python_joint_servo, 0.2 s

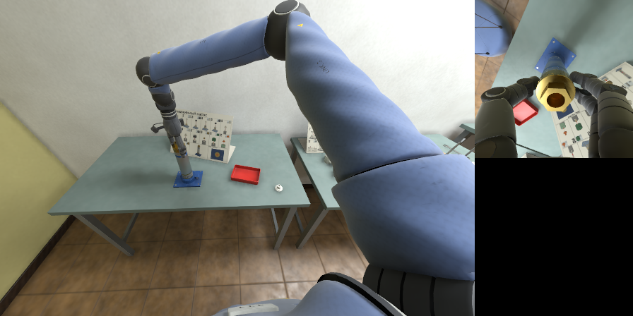R joints 112 9 -112 88 -73 22 150, 805 75 222, 0 -1 -100, 96 29 0, 53, tips 0 -37 177, 15 39 178, -15 39 178. Torso joints 643. Base. Head -16 41. Camera 139 -26 707, 72 -21 -66, -28 -96 0
arm.servo_j([1.951, 0.161, -1.961, 1.528, -1.268, 0.384, 2.622])
arm.gripper.move(0.053)
arm.move_thumb(0.000, -0.037, 0.177)
arm.move_index(0.015, 0.039, 0.178)
arm.move_middle(-0.015, 0.039, 0.178)
torso.move(0.643)
base.move(0.000, 0.000, 0.000)
head.move(-0.281, 0.716)

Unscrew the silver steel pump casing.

arm.servo_j([1.980, 0.152, -2.007, 1.538, -1.219, 0.410, 2.292])
arm.gripper.move(0.035)
arm.move_thumb(0.000, -0.013, 0.169)
arm.move_index(0.015, 0.018, 0.173)
arm.move_middle(-0.015, 0.017, 0.173)
head.move(-0.278, 0.717)
